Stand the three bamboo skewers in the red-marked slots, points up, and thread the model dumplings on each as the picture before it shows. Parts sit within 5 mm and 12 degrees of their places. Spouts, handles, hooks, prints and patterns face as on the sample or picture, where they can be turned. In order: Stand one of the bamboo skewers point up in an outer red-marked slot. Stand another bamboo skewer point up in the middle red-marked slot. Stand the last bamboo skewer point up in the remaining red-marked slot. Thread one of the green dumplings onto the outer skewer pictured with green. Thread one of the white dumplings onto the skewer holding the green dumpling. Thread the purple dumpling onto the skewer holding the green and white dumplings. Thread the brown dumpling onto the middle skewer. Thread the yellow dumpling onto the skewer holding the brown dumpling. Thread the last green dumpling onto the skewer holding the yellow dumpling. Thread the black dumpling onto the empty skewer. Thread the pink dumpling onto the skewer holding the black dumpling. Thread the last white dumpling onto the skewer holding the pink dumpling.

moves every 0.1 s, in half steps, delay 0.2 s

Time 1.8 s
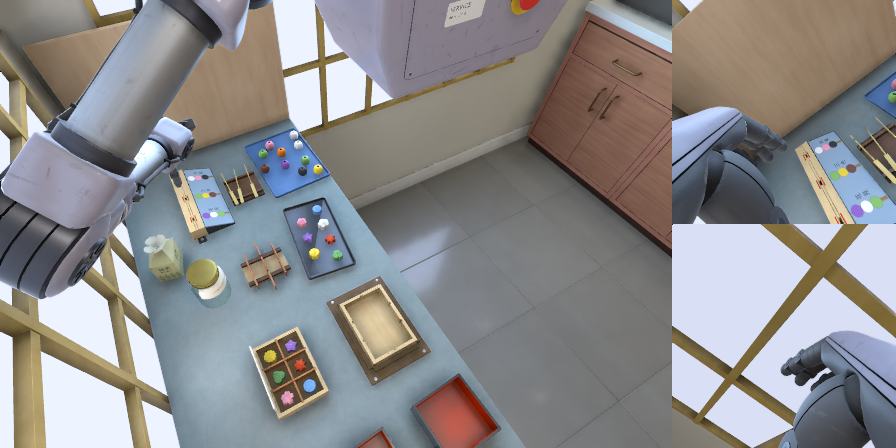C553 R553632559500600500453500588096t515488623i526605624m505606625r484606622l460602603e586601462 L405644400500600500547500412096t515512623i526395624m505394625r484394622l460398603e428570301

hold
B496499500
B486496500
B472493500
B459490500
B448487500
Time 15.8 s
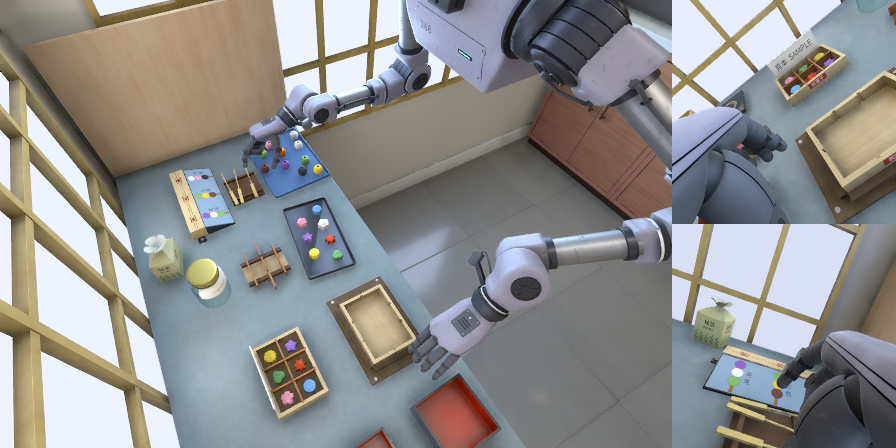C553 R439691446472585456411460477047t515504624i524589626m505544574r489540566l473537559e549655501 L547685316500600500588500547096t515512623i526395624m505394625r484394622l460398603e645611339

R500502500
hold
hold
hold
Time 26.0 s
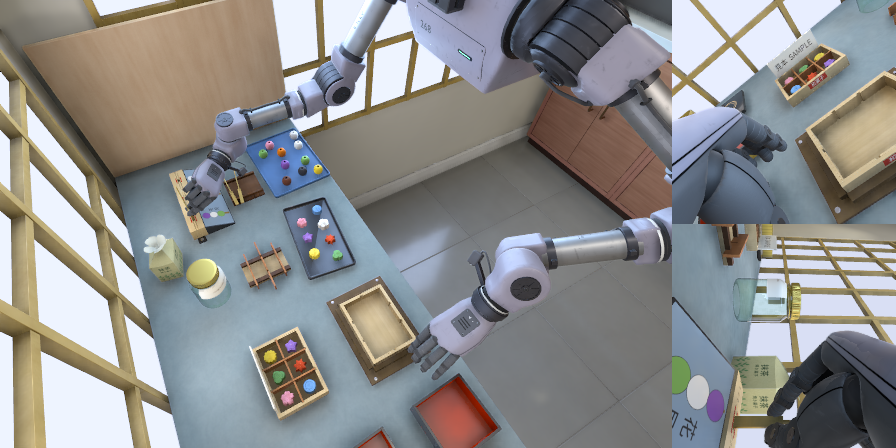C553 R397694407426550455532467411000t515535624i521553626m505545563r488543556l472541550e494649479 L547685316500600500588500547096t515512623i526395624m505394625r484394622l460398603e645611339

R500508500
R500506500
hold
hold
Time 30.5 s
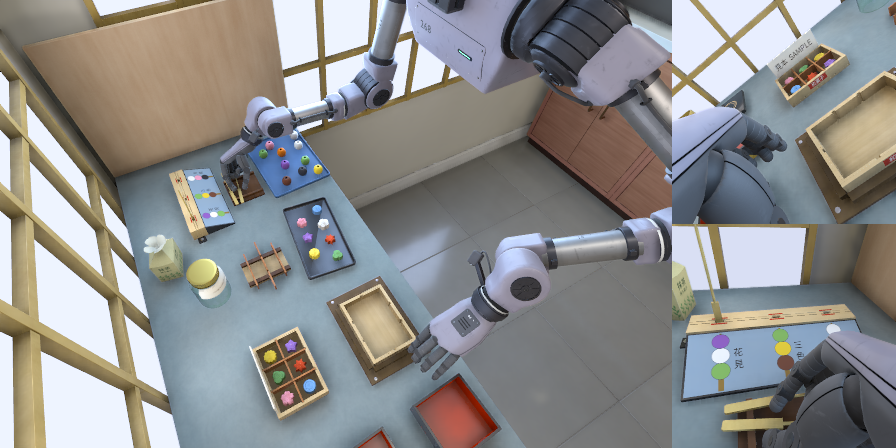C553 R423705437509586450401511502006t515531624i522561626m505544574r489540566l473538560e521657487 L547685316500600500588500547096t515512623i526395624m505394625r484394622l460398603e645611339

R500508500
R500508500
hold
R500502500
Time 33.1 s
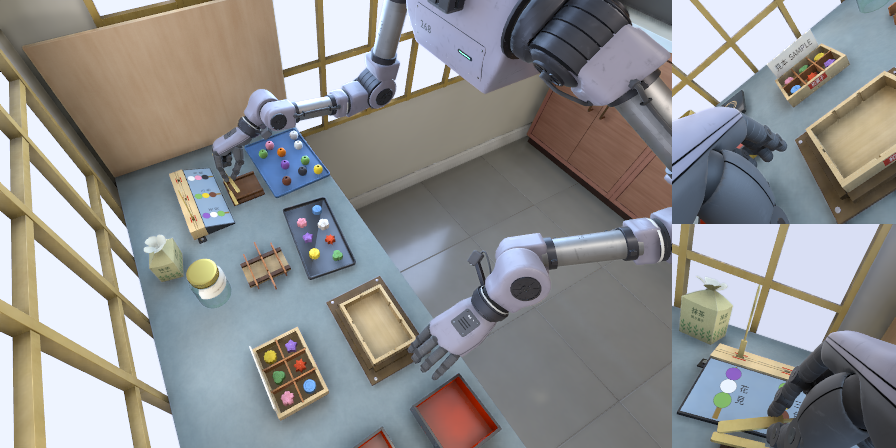C553 R417692436483592466411470465000t514537624i521554626m505544564r488542557l473539552e522657489 L547685316500600500588500547096t515512623i526395624m505394625r484394622l460398603e645611339

R478492493517466541500
R476492493518466543500
R474492491518466543500
R474494491516466543500
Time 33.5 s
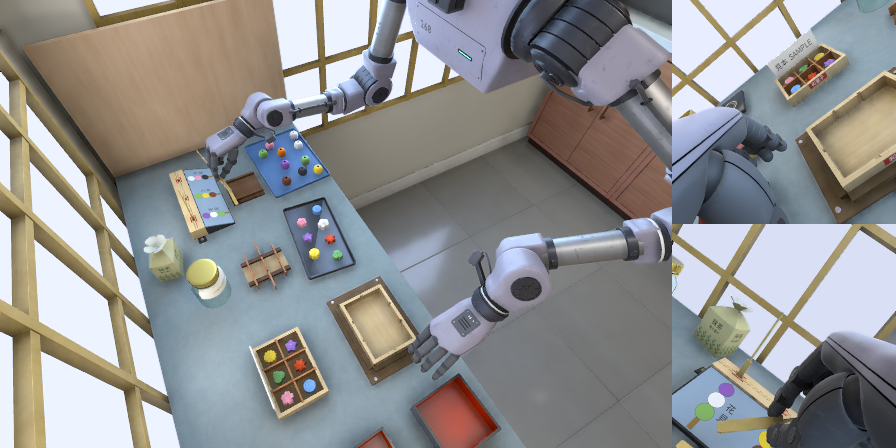C553 R411689434463588470436452440000t514537624i521554626m505545562r488543556l472540551e519657492 L547685316500600500588500547096t515512623i526395624m505394625r484394622l460398603e645611339

R474494493516464543500
R474496493518464543500
R472496493518466543500t504511496
R470498491516466543500
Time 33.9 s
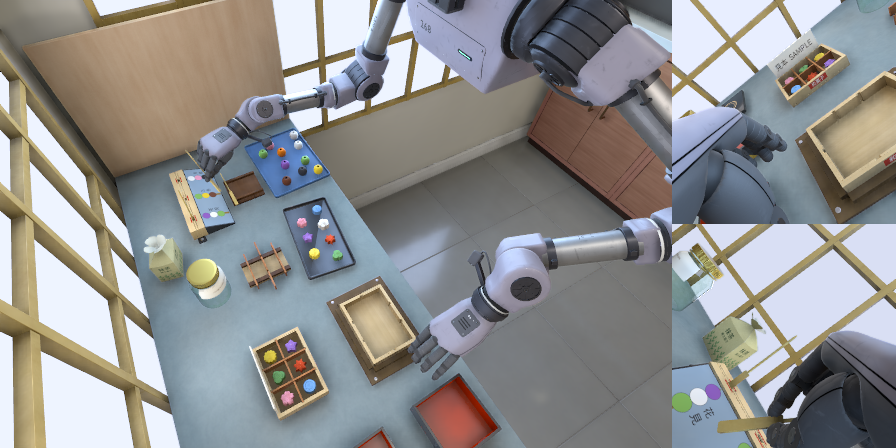C553 R405687432444576469471446421000t514537624i521554626m505545562r488543556l472540551e511655496 L547685316500600500588500547096t515512623i526395624m505394625r484394622l460398603e645611339

R466498489518464543500
R462498489519464541500
R461500485517468539500
R463502485513472532500
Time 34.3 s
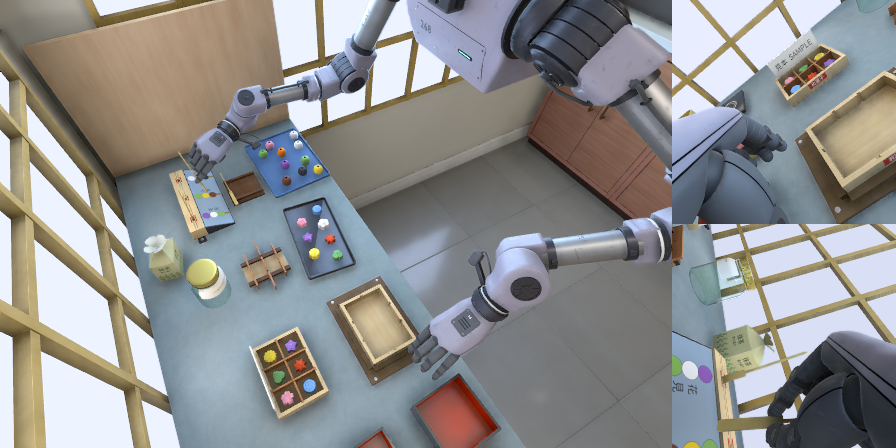C553 R397687429430561462509454411000t514536624i521554626m505545562r488543556l472540551e499650498 L547685316500600500588500547096t515512623i526395624m505394625r484394622l460398603e645611339

R465504485507482520500
R469504485
R482504489
hold
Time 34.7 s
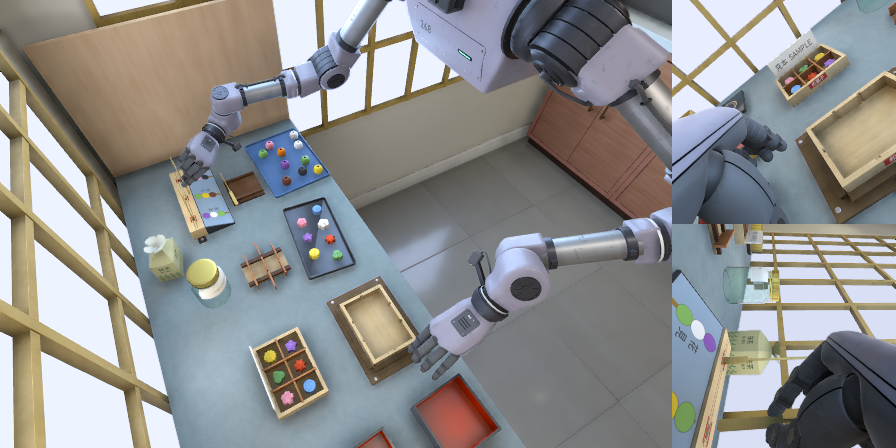C553 R389686426426549454532465412000t514536624i521554626m505545562r488543556l472540551e488645493 L546685316500600500588500547096t515512623i526395624m505394625r484394622l460398603e645611339

hold
hold
hold
R500504500
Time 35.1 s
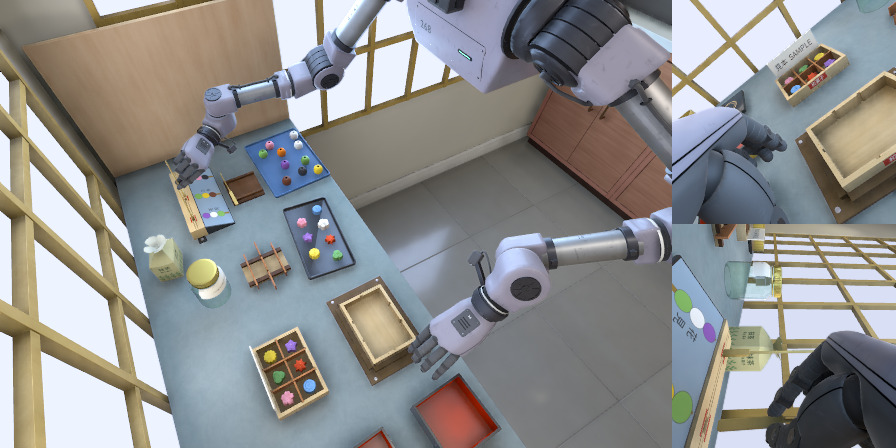C553 R388687425427550454532465412000t514536624i521554626m505545562r488543556l472540551e487645492 L547685316500600500588500547096t515512623i526395624m505394625r484394622l460398603e645611339

R498510500496500498500
R498512498
R498510500
R500510500
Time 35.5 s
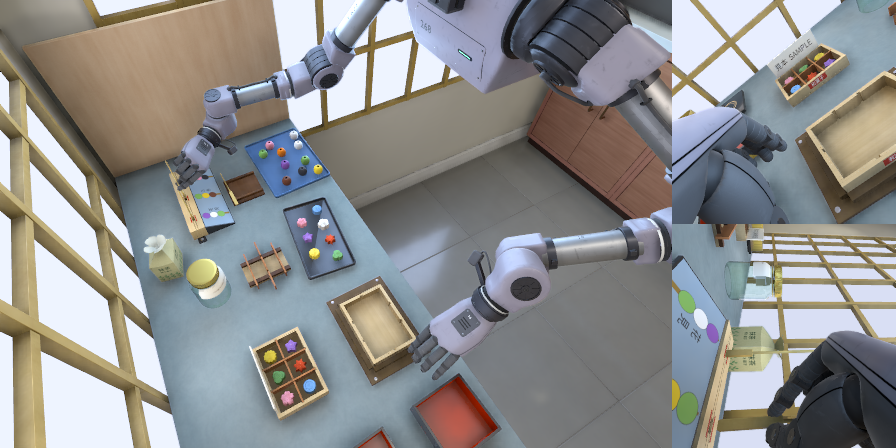C553 R387689425427550453531463413000t514536624i521554626m505545562r488543556l472540551e486644491 L547685316500600500588500547096t515512623i526395624m505394625r484394622l460398603e645611339

R500510500
R500510500
R500512500
R500512500
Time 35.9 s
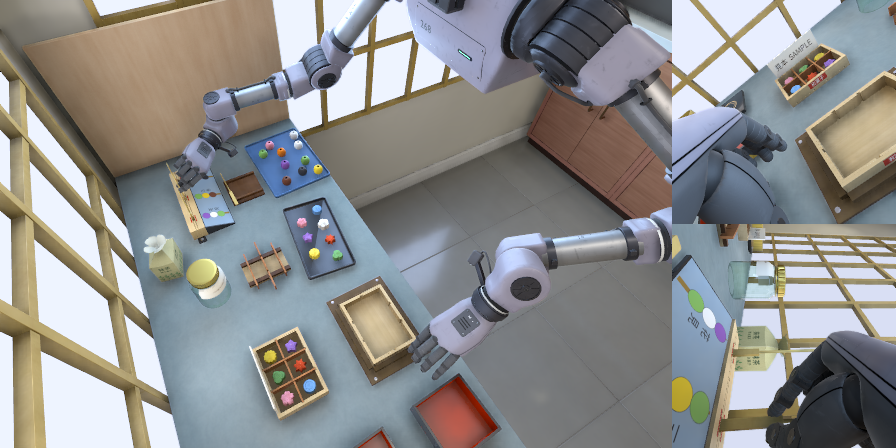C553 R387691425427549453531463413000t514536624i521554626m505545562r488543556l472540551e485643491 L547685316500600500588500547096t515512623i526395624m505394625r484394622l460398603e645611339

R500512500
R500510500
R500510500
R500510498
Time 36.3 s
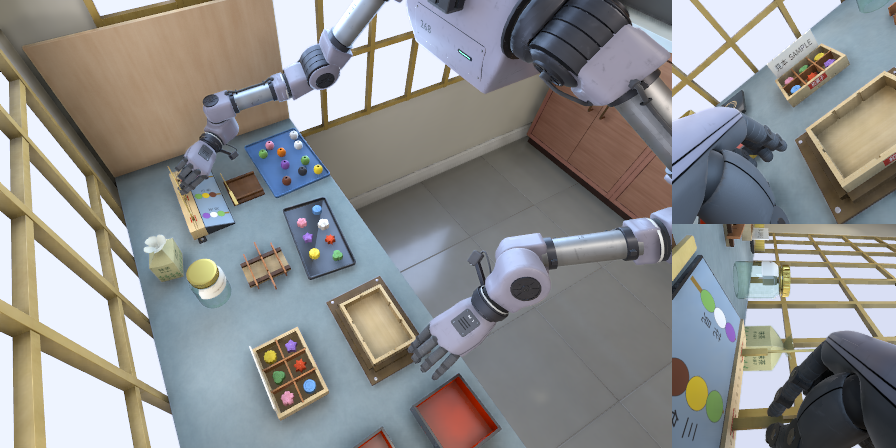C553 R387693425427549453531463413000t515536624i521554626m505545562r488543556l472540551e484643490 L547685316500600500588500547096t515512623i526395624m505394625r484394622l460398603e645611339

R500512500
R500512500
R500510500
hold
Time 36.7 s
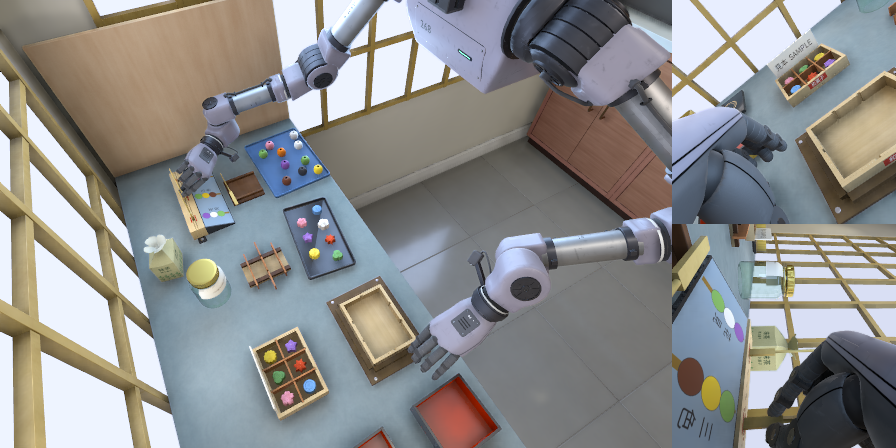C553 R387696425427549453531463413000t515536624i521554626m505545562r488543556l472540551e482642488 L547685316500600500588500547096t515512623i526395624m505394625r484394622l460398603e645611339

hold
R502500500
hold
R500500500
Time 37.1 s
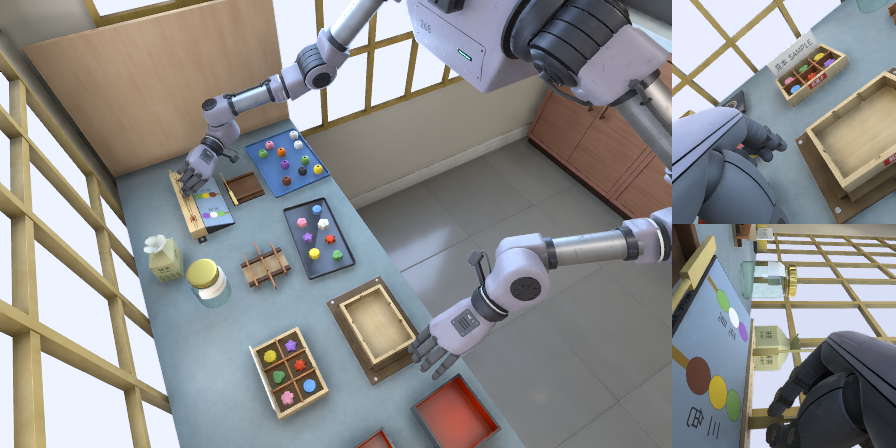C553 R387696425427549453531463413000t514536624i521554626m505545562r488543556l472540551e482642488 L547685316500600500588500547096t515512623i526395624m505394625r484394622l460398603e645611339

Rt505511497i499488495
hold
hold
Rt502506499i500494498
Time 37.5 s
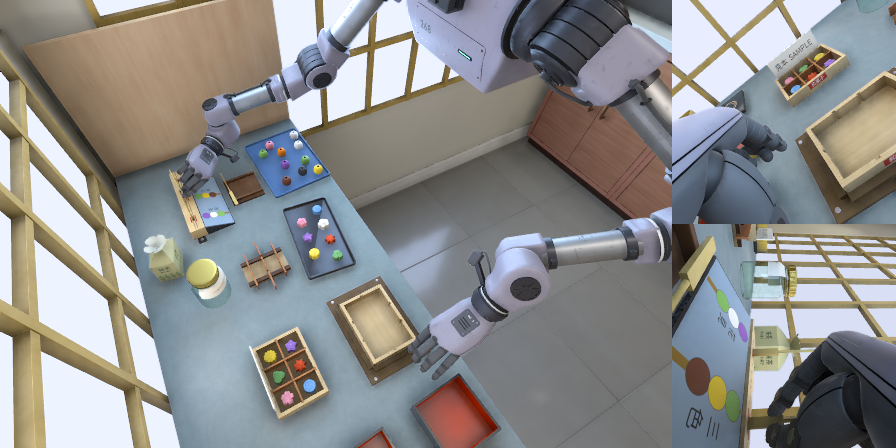C553 R387696425427549453531463413000t515536624i521554626m505545562r488543556l472540551e482642488 L547685316500600500588500547096t515512623i526395624m505394625r484394622l460398603e645611339

R502502502500498498500t499500500i500501500
hold
Rt500499500
Ri500500499
